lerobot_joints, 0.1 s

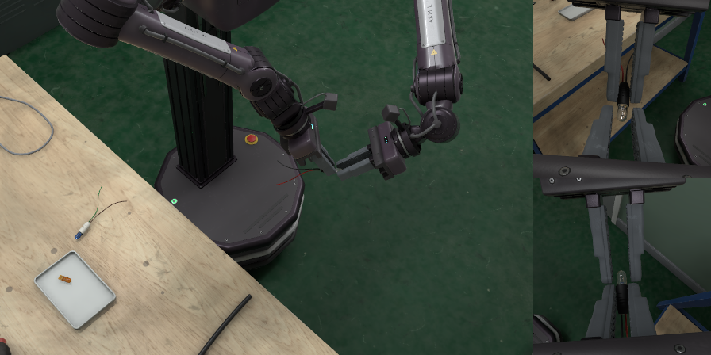R joints -39 132 22 132 -22 -15 -73, 482 -171 158, 53 28 -80, 68 -70 21, 12. L joints 93 0 -125 53 -9 69 -132, 506 -150 149, -51 -65 -56, -67 71 -20, 18. Torso joints 768. Camera 854 -784 1142, -37 42 -83, 72 69 3
{"right_j1.pos": -39.2, "right_j2.pos": 132.0, "right_j3.pos": 22.0, "right_j4.pos": 131.6, "right_j5.pos": -22.3, "right_j6.pos": -15.3, "right_j7.pos": -73.3, "right_grip.pos": 11, "left_j1.pos": 93.4, "left_j2.pos": -0.4, "left_j3.pos": -125.1, "left_j4.pos": 53.5, "left_j5.pos": -9.4, "left_j6.pos": 69.0, "left_j7.pos": -131.7, "left_grip.pos": 17, "t1.pos": 767.9}

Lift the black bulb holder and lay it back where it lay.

{"right_j1.pos": -39.2, "right_j2.pos": 132.0, "right_j3.pos": 22.0, "right_j4.pos": 131.6, "right_j5.pos": -22.3, "right_j6.pos": -15.3, "right_j7.pos": -73.3, "right_grip.pos": 0, "left_j1.pos": 93.5, "left_j2.pos": -0.3, "left_j3.pos": -125.2, "left_j4.pos": 53.5, "left_j5.pos": -9.4, "left_j6.pos": 69.0, "left_j7.pos": -131.7, "left_grip.pos": 24, "t1.pos": 767.9}
